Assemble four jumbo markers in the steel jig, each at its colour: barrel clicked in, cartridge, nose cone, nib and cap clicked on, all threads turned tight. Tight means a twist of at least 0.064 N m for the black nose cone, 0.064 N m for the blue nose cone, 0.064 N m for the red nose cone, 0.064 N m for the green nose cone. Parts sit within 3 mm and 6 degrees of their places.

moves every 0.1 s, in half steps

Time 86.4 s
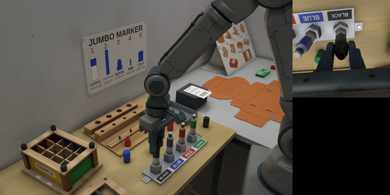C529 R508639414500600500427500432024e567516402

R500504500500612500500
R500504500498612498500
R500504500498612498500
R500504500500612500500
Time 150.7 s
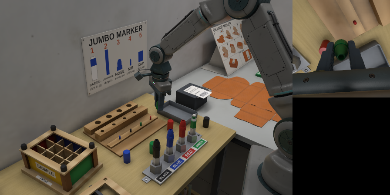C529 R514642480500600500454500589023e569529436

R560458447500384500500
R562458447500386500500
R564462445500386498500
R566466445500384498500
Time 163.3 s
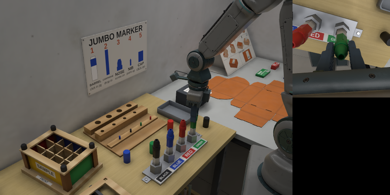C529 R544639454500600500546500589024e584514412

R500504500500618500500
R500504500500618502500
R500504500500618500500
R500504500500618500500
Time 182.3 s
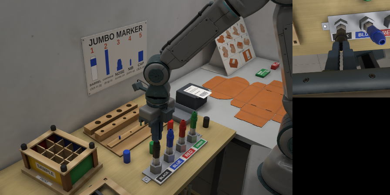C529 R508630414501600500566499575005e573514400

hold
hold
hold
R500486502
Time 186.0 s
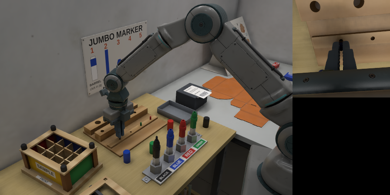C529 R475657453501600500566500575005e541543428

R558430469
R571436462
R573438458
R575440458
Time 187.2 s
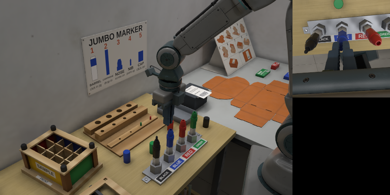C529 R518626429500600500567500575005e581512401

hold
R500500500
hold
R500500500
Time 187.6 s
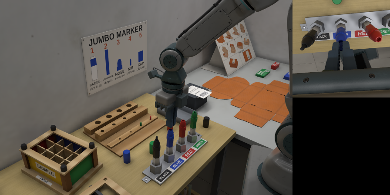C529 R520627428501600500567500575005e582512400

hold
hold
R500504500
R502508498
R502514498
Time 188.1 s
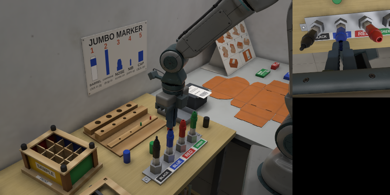C529 R520628427501600500567500575005e581512400

R500514500
R500510500
hold
hold
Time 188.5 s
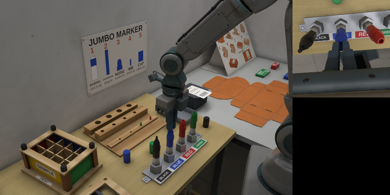C529 R521629427501600500567500575005e580512401

R500500500
hold
R500502500
R500506500
R500514500
R500520500
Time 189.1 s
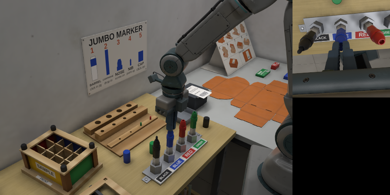C529 R520630427501600500566500575005e580512402

R500520500
R500520500500500500500
hold
hold
R500508500
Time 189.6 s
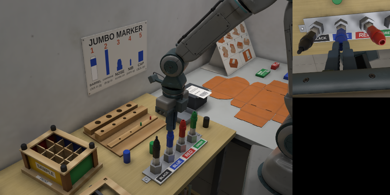C529 R520631427500600500566500575005e579513402

R500498500
R500496500
hold
hold
R500496500500500500517
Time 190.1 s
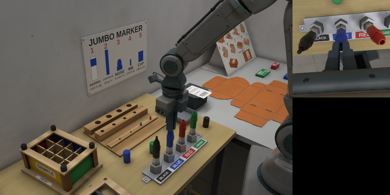C529 R520630427501600500566500575005e580513402

hold
hold
hold
R500482502
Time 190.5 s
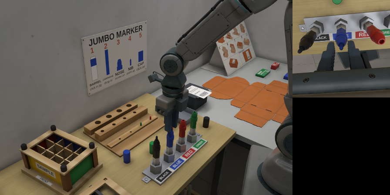C529 R520630427501600500566500575022e580512401

R498448506
R492444531
R482478572500500500497
R472522603500500500500
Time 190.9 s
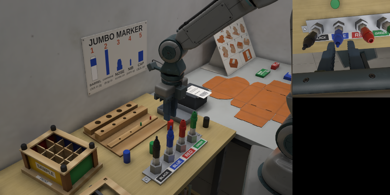C529 R519622433500600500566500575019e582512401

R471546611e446530580
R472552605
R472558603
R472562603
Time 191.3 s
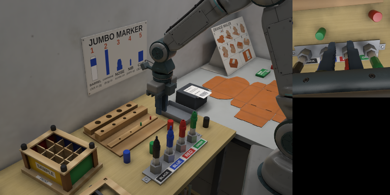C529 R514630453501600499566500575019e571519418

R474566598
R474566598
R474568596
R475568588
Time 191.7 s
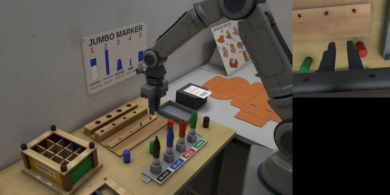C529 R507645475501600499566500575019e561531434

R480566576502500500500
R486550553
R494524527
R498504506
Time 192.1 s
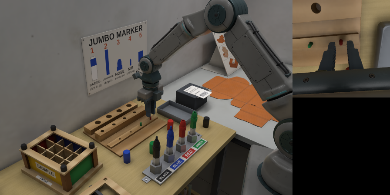C529 R505656487501600499566500575019e556541443

hold
hold
hold
hold
R500516498
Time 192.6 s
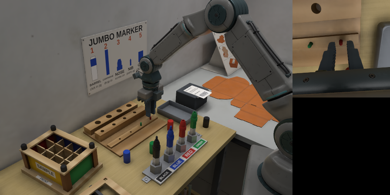C529 R505655487501600500566499575019e556541442

R500530498
R500530498
R500516500
hold
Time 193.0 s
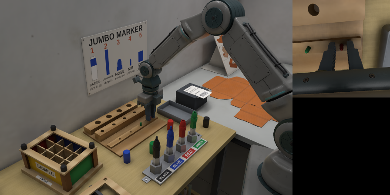C529 R504660487501600500566500575019e554543444

hold
R500500500500500500481
hold
hold
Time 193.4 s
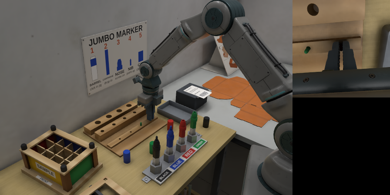C529 R505660487501600500566500575005e554544444

hold
R500494500
R504466496
R507434487
R520418468
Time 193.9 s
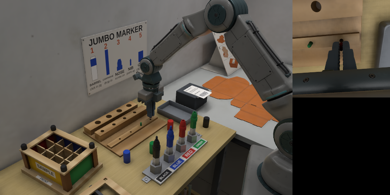C529 R505654486501600500566499575005e557540441

R530420451
R537428439
R543434430
R546442424
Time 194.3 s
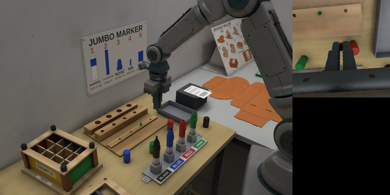C529 R511640476500600500566499575005e566526429

R548448422
R550456420
R550460420
R550466416
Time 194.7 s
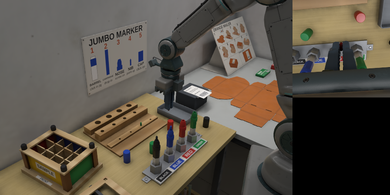C529 R521630460500600500566499575005e576516415

R550472416
R546488424
R537502439
R521508466
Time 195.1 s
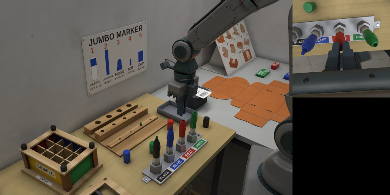C529 R531626442500600500566499575005e585511402

R509504487
hold
hold
hold
R498504500
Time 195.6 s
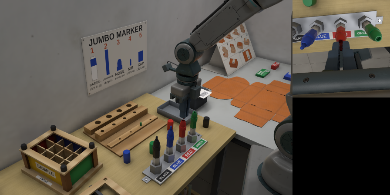C529 R532627441501600500566500575005e586511401

R498508500500500502500
R500512500
R500514500
R500510500
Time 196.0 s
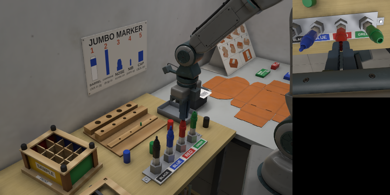C529 R532628441500600500566500575005e585511402

hold
hold
R500502500
R500506500
R500514500
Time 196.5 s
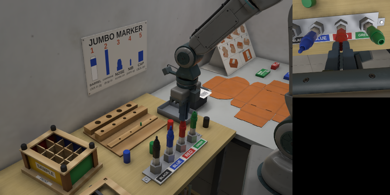C529 R532630441500600500566500575005e585512403

R500520500
R500520500
hold
hold
R500508500
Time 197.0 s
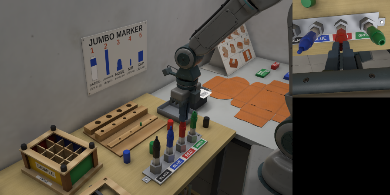C529 R532630441500600500566500575005e584512403

R500498500
R500496500
hold
hold
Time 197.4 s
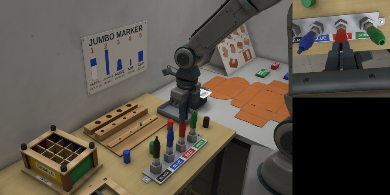C529 R532630441500600500566500575005e584512403

R500496500500500500517
hold
hold
hold
R498484502
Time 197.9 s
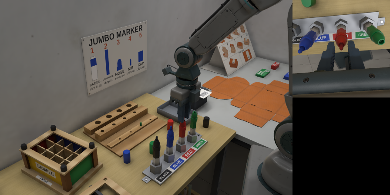C529 R532630441500600500566500575022e585512403

R496458504
R481460518500500500497
R455494540
R434532559e444526575
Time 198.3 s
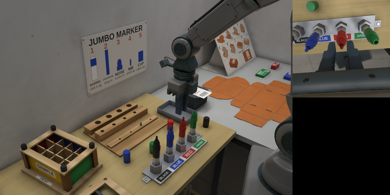C529 R528624444500600500566500575019e584512404

R429548566
R433550561
R432552559
R433556561
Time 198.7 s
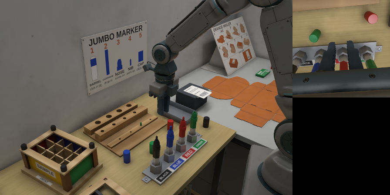C529 R514634457501600499566500575019e570520420

R435556561
R436558557
R436560555
R444562551
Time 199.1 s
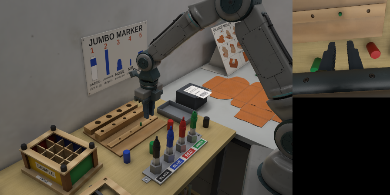C529 R501646469501600499566500575019e558532432

R455560542
R472546526
R487524511
hold
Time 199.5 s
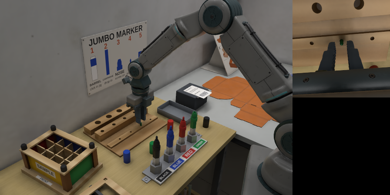C529 R495655475501600499566500575019e551541438

hold
hold
hold
R502514500
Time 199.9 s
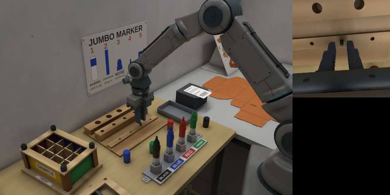C529 R494656475500600500566500575019e551541438

R502528502
R500528502
R500514500
R500504498
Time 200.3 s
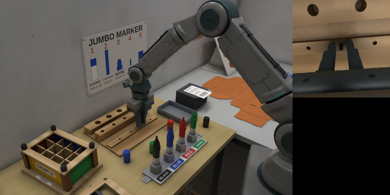C529 R495660475500600500566500575019e549543439

hold
hold
R500500500500500500481
hold
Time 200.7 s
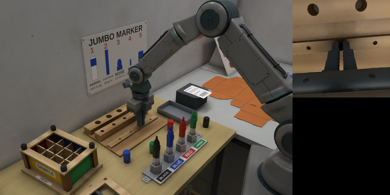C529 R495660476500600500566500575005e549543439

hold
hold
R504482500
R508450497
R523422490
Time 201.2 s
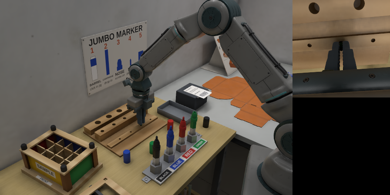C529 R495658476500600500566500575005e551541438

R543416483
R560422475
R572432470
R580440466
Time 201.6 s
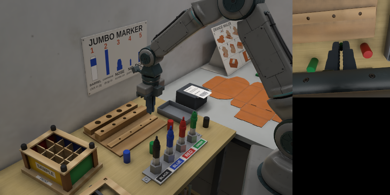C529 R506640471500600500566500575005e563528430

R583446463
R585452463
R589458463
R591464463
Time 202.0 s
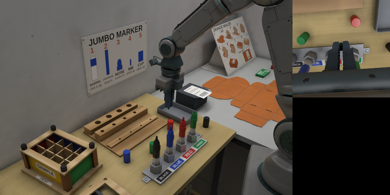C529 R521631464500600500566500575005e576517418

R591468463
R586480465
R576496468
R554506478
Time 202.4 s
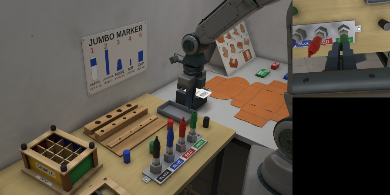C529 R541626456500600500566500575005e587512406

R525506490
hold
hold
hold
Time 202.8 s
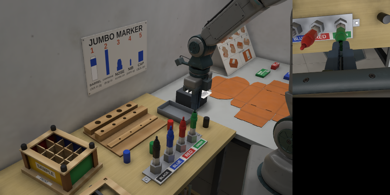C529 R544627454500600499566500575005e589511404

hold
R500502498
R500506498
R500512498
R500514500
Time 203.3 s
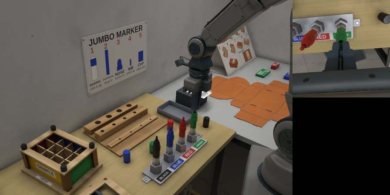C529 R544628454500600500566500575005e588511405

R500510500
hold
hold
hold
R500502502
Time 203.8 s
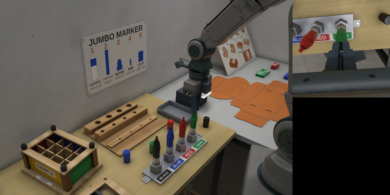C529 R544629454500600500566500575005e588512406

R500506502
R500516500
R500520500
R500520500
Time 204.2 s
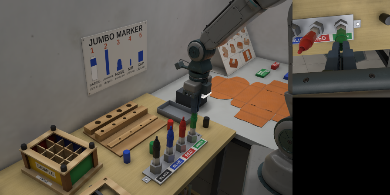C529 R544630454500600500566500575005e587512407

hold
hold
R500508500
R500498500
R500496500
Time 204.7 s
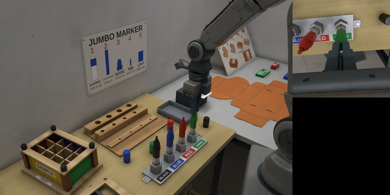C529 R544630454500600499566500575005e587512407

hold
hold
R500496500500500502517
hold
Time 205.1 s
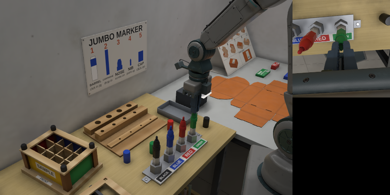C529 R544630454500600500566501575021e587512406

hold
hold
R502484502500500500519
R506452506
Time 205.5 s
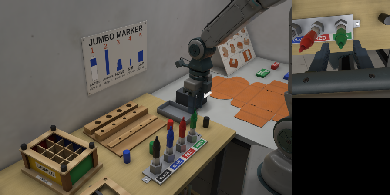C529 R544629454500600499566501575041e588512405

R520454525
R538496555
R552546576500500498500
R554570580
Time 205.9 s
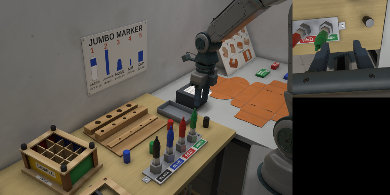C529 R552629466500600499566500575041e589512408

R552578570e489526587
R547584564
R540586555
R529584540
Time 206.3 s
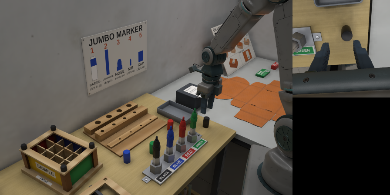C529 R561646478500600499566501575041e587518426

R516564523
R507534509
hold
R500498498
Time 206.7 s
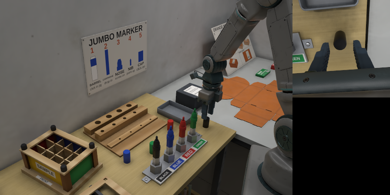C529 R563652480500600500566500575041e585522433

hold
hold
hold
R500532498
R500560496
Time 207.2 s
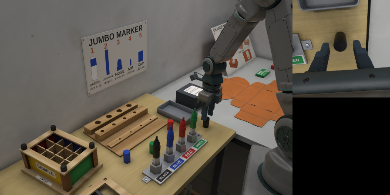C529 R563656479500600500566500575041e585523434

R498556496
R500524500
R500504500
R500500500
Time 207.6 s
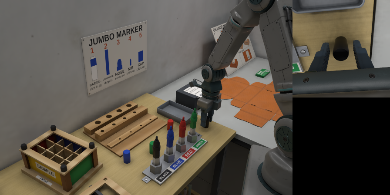C529 R563661479500600500566500575041e582527439

R500500500500500498460
hold
R500500500500500500500
hold
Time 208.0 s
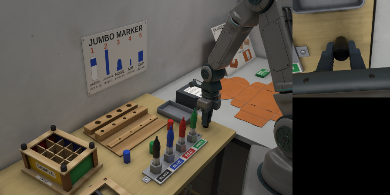C529 R563661479501600500566500575024e582527439

R500494500
R498462498
R498426498
R493398491
